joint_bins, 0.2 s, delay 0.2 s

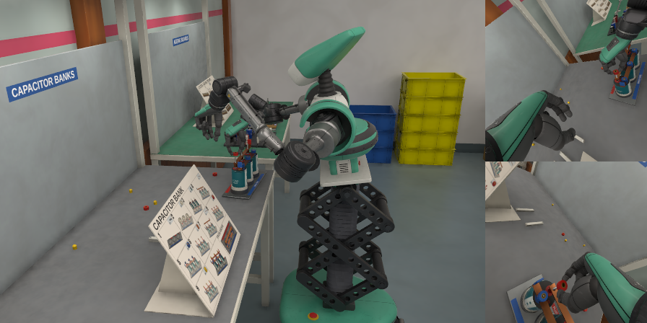R joints 76 29 -63 126 48 -94 57, 423 22 186, 0 1 -100, 91 42 1, 8, tips 15 29 123, 16 61 125, 7 45 63, -10 43 56, -22 42 51. L joints 75 75 -31 113 100 -88 -2, 448 277 334, 0 -1 -100, -76 65 -1, 20, tips 15 -29 124, 24 -65 125, 6 -64 125, -10 -40 66, -21 -39 59. Torso joints 214. Base. Camera 85 1673 784, 17 -92 -36, -98 -17 -3

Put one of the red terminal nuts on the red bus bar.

126 128 126 128 126 130 128 0 128 128 128 128 128 128 128 128 128 128 128 128 128 128 128 128 128 128 128 128 128 128 53 128 128 128 128 128 128 128 128 128 128 128 128 128 128 128 128 128 128 128
